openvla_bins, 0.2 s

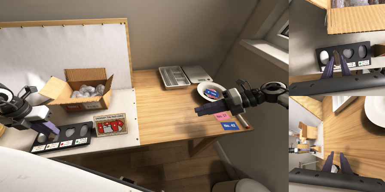R 268 78 527, -76 35 55, 64 58 51, 26. L -422 167 491, 0 67 74, 99 -13 12, 24. Base. Head 15 48. Camera 529, 0 -67 -74

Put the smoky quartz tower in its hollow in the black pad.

128 128 128 128 128 128 51 127 131 132 128 129 129 40 128 128 128 128 128
